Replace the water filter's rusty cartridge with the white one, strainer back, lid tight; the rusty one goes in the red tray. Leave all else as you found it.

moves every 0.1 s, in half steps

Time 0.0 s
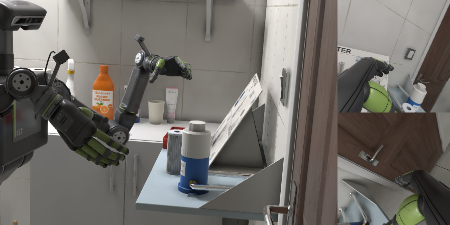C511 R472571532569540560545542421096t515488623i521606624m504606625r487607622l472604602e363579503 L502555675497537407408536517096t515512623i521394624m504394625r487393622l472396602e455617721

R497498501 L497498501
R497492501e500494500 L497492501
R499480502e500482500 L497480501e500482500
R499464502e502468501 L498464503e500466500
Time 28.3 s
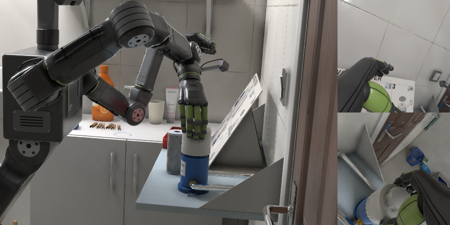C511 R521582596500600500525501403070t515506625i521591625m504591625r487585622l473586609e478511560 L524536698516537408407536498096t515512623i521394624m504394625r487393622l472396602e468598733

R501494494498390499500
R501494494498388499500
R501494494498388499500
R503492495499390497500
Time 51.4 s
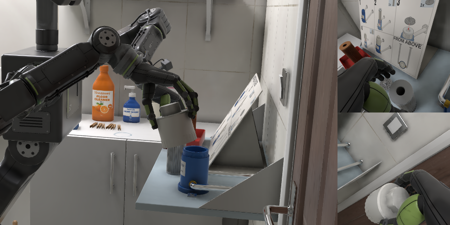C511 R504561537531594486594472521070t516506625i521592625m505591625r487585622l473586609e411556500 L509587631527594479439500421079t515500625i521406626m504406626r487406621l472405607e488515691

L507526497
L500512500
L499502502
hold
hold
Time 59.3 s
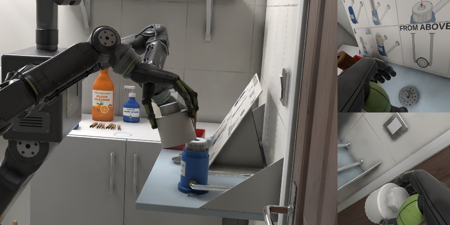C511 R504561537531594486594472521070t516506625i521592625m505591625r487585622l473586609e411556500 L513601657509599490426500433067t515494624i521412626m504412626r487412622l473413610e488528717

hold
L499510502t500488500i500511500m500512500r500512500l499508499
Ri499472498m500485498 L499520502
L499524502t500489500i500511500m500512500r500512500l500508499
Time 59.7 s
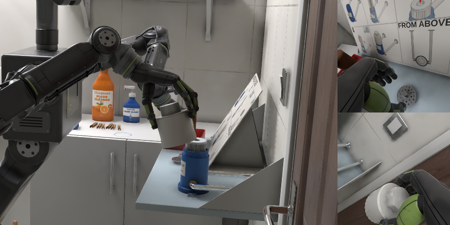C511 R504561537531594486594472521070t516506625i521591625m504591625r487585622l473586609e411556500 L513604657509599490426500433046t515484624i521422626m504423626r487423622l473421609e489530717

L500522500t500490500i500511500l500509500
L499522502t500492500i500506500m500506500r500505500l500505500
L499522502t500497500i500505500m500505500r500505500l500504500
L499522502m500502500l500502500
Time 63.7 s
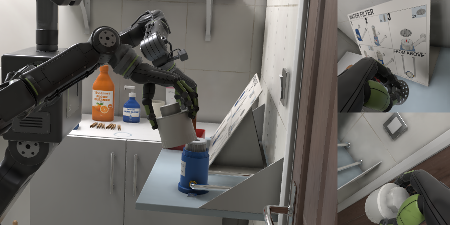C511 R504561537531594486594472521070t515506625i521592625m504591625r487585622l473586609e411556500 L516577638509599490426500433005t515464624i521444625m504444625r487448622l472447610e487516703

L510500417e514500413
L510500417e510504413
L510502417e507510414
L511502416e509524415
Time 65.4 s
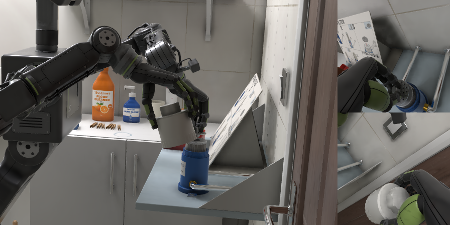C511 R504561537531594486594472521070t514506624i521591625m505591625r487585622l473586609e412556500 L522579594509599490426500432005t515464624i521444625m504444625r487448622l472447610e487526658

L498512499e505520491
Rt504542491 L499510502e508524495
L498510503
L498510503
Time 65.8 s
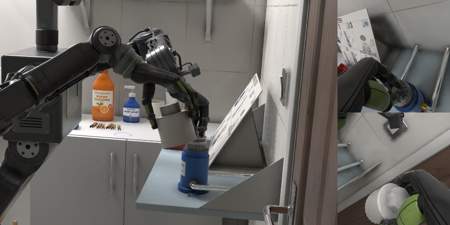C511 R504561537531594486594472521070t515506624i521591625m505591625r487585622l473586609e412556500 L522582594509599490426500432005t515464624i521444625m504444625r487448622l472447610e488529658

L497508501
hold
hold
hold
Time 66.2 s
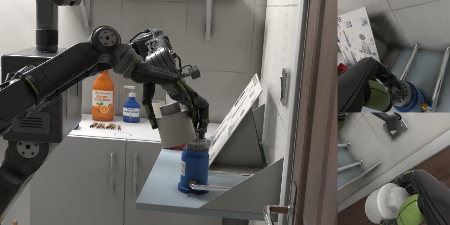C511 R504561537531594486594472521070t515506624i521591625m505591625r487585622l473586609e412556500 L522583594509599490426500432005t515464624i521444625m504444624r487448622l472447610e488530658

Lt502493498i499506498m500502500
Rt505542491i498472498 L497498501t501498499i500502499m500501500
L497496501t500501500i500499500m500499500r500499500l500499500
L497494501t500503500i500497500m500497500r500496500l500496500
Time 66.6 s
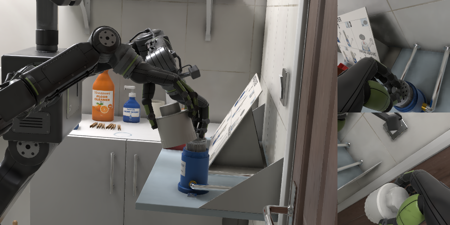C511 R504561537531594486594472521070t517506624i521591625m505591625r487585622l473586609e412556500 L522583594509599490426500432008t515465624i522442625m503443625r487448622l472447610e488530658

L496476502t500505500i500495500m500495500r500494500l500494500
R499496506 L496454507t500517500i500481499m500481500r500482500l500480500
R500496519499496502500 L493442528498498499500t500527501i500473500m501476501r500470500l501474501
R506496536500492504500t501542491 L487442553498496496500t500525501i500474500m501475501r501474500l500473499
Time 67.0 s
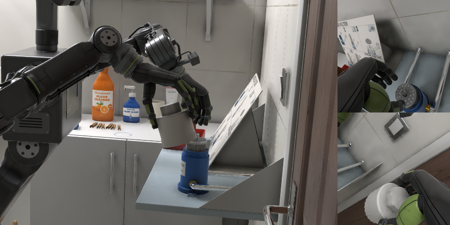C511 R504561539530594486594473523070t517506624i521591625m504591625r487585622l473586609e412555499 L521573597510599489427500432051t515487625i522419625m504421625r487423622l472422611e488526660

R516496563501486510500 L481458582496494495500t500516500m500484500l500481498
R523494583502482513500 L476476602494494494500i499494500r500490499l500490498e510470597
R526496597502478515500 L475486608492494493500m500497500l501495499e495454602
R527496602501474517500 L473486607494492494500e473436596
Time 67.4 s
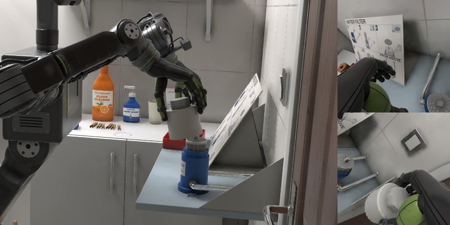C511 R510561558521597492592483536070t517506624i521591625m504591625r487585622l473586609e424542501 L517568618515598485430500429073t515497624i521409625m504410625r488409621l473408608e489518681

R527496602501474517500 L472486606494492494500e459432592
R526494604502476515500 L473486605494492494500e463454594
R528494605502476515500 L473484605496492495500e469480598
R529498603501474517500 L474486606496492495500e468496600
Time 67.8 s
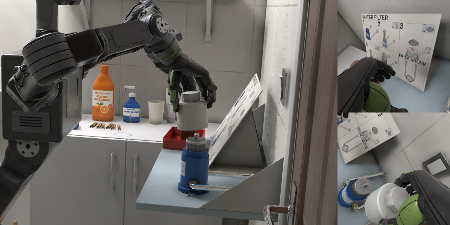C511 R517561580509599496585494553070t517506624i521591625m504591625r487585622l473586609e442527510 L513565641521596482434500425073t515497624i521409626m504409626r487409621l473409609e482508703

R526504597503476518500 L476486607495492492500
R522510585502478515500t500542491i499472498e564474552 L476488602494494494500
R512526554 L479488583496494495500
R505546524502496501500 L482490561
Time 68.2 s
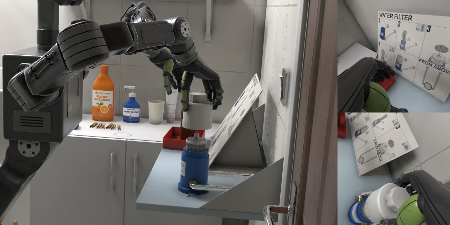C511 R521566596500600498577501563070t515506624i521591625m505591625r487585622l473586609e456521520 L509563661526594479438499421073t515497624i521409626m504409626r487409621l473409609e474510725

R498552503 L486492536499498497500
R498550496 L493494516
R499544497 L498496508500498500500
R500538500
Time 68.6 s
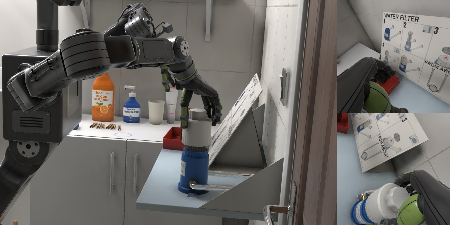C511 R521576596500600499577500564070t514506624i521591625m505591625r487585622l473586609e458525519 L508562665527594479439499421073t515497624i521409626m504409626r487409621l473409609e471511731

R497520501
hold
R496496502t504542491r500499500
L496498500
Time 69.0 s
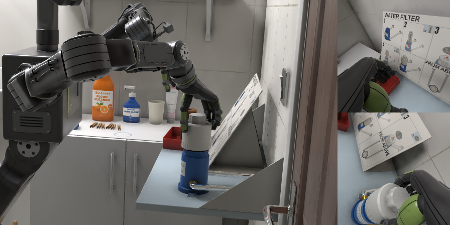C511 R521578596501600499577500564070t515506624i521591625m505591625r487585622l473586609e458527519 L508562665527594479439499421073t515497624i521409626m504409626r487409621l473409609e471511731

R497498501t504540492m501486499
R498502499t503539493i498473499
R498506499t502538493i498474499m501487499
R498510499t502537494
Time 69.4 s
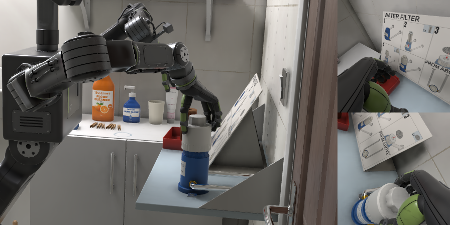C511 R521580595501600499577500564071t515506624i520592626m504591625r487584622l473586609e458527518 L508562665527594479439499421073t515497624i521409626m504409626r487409621l473409609e471511730

R498512499t502536494
R497510501e502500501
R497506501500506500500t502535494i499475499e501492505
R497500501500534500500
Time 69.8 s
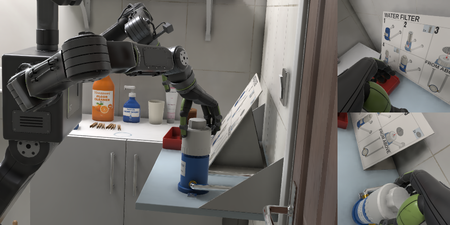C511 R521582595500600499580500560071t515506624i521591626m504591625r487584622l473586609e458527519 L508562665527594479439499421073t515497624i521409626m504409626r487409621l473409609e471511730

R497500501500564500500
R499500502500580500500e522476529
R499500502500592500500
R499498502503602499500
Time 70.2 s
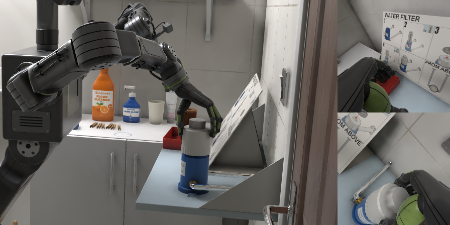C511 R521582595499600499600501501071t515506624i521591626m505591625r487584622l473586609e462521525 L508562665527594479439500421073t515497624i521409626m504409626r487409621l473409609e471511730

R499498502501608498500
R499498502501612498500
R497498501501612498500e542466602
R497498501502612501500e536472600
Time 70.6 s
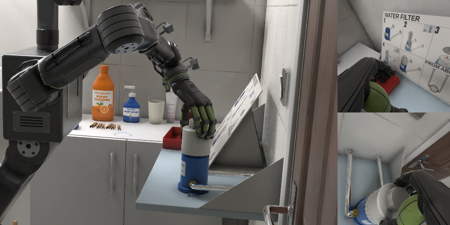C511 R521582595499600500568501427071t515505624i521591626m505591626r487584622l473586609e472513544 L508563665527594479439499421073t515497624i521409626m504409626r487409621l473409609e471511730

R496498500502612501500
R496498500500610500500
R496498500501610498500
R494498499501610498500
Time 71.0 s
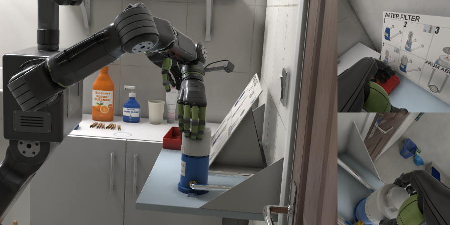C511 R521582596499600501491501400071t516505624i521591626m505590626r487584622l473586609e480514560 L508563665527594479439499421073t515497624i521409626m504409626r487409621l473409609e471511730

R494498499502610501500
R495498497502610501500
R495500497503610499500
R494500499501610498500i498477499m500489499
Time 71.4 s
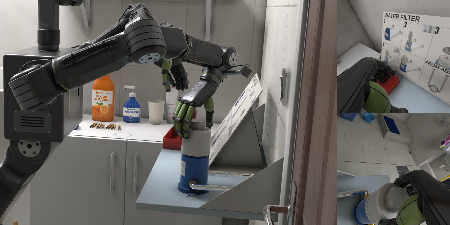C511 R522582596500600501420500440071t517505624i521591626m505590626r487584622l473586609e485520565 L508563666527594479439499421073t515497624i521409626m504409626r487409621l473409609e471511730

R492500498501610498500
R492500498503610499500e497512466
R492500498504610498500e489500452
R494500499502610497500
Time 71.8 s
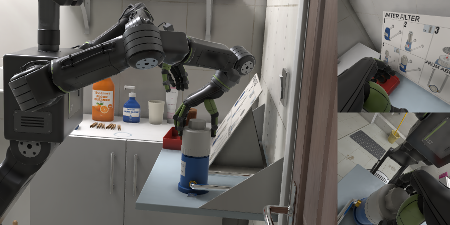C511 R522582595501600500402501519071t516504624i520590626m504589625r487584622l473586609e484523559 L508562665527594479439499421073t515497624i521409626m504409626r487409621l473409609e470511731

R494500499502612497500
R494500499502612497500e461498409
R494500499502612497500
R493500500502610497500e443496408
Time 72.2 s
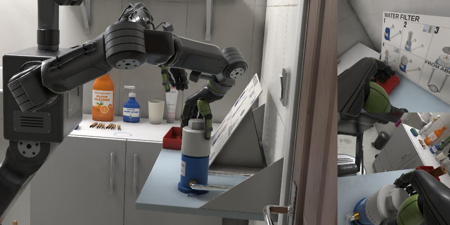C511 R522582595500600500449501586071t514504624i520590626m504590625r487584622l473586609e476521541 L508562665527594479439499421073t515497624i521409626m504409626r487409621l473409609e470511731

R493500500499610497500e437498414
R495500501499600497500
R495500501502560497500
hold
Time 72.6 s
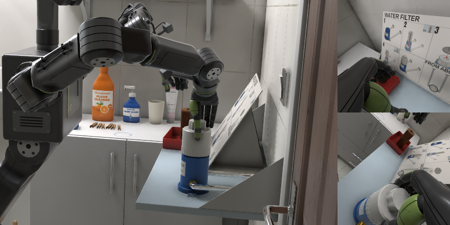C511 R521582595500600500504500600071t512504624i520590626m504590625r487584622l473586609e464519528 L508562665527594479439499421073t515497624i521409626m504409626r487409621l473409609e470511731

R496500502499502497500t506537495i499479499r500495499
hold
Rt504526498i499485500m501492500r500497500
R496498500497498498500t500508500i500496500m500498500r500501500
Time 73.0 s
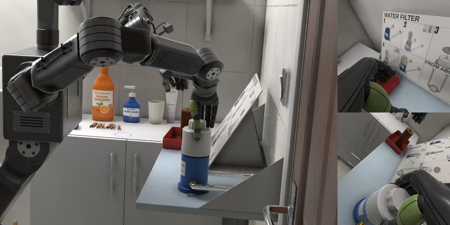C511 R521582595500600500505500600071t514504624i520590626m504590626r487583622l473586609e464519528 L508562665527594479439499421073t515497624i521409626m504409626r487409621l473409609e471511730

R497498501497494498500t499499500i500501500m500502500r500503500l500501500
R498496499499490497500t499497500i500503500m500503500r500505500
R498496499499484497500t499495500i500505501m500505500r500508500l500506499
R500496500498474499500t500486499i500511500m500514500r500517500l500514495
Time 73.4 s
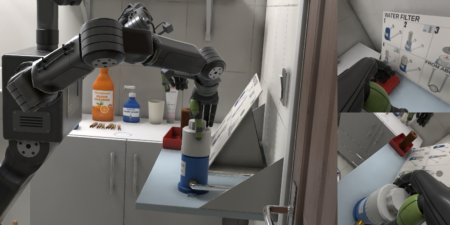C511 R521582595501600499495501600082t513499624i520596626m503595626r487590622l473591609e465519529 L508562665527594479439499421073t515497624i521409626m504409626r487409621l473409609e471511730

R500498500498460499500t501489500i501509499m501511500l500513495
R500498500498432499500t502495500i501505499m501504499
R497498501500406500500i501500500
R498498503499396502500t501502501l499502499
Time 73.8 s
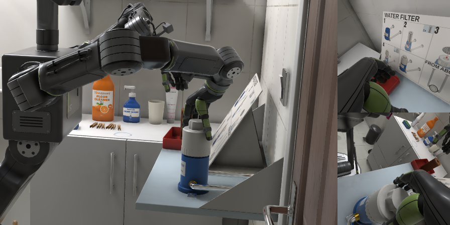C511 R522582595501600500442501582096t515490624i521602625m504602625r487602622l473600604e474524536 L508562665527594479439499421073t515497624i521409626m504409626r487409621l473409609e471511730

R499498502497394501500
R497498501498394499500
R495498501498394499500
R496498500497394501500
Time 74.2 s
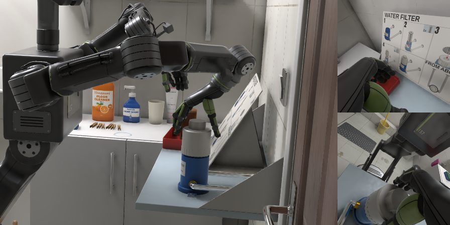C511 R522582595502600501401501515096t515491624i521602625m504602625r487602622l472601604e484528552 L508562665527594479439499421073t515497624i521409626m504409626r487409621l473409609e471511730

R497498501497392501500e513480573
R497496501498394499500e498454566
R498494499498394499500e490454548
R498498499498394499500
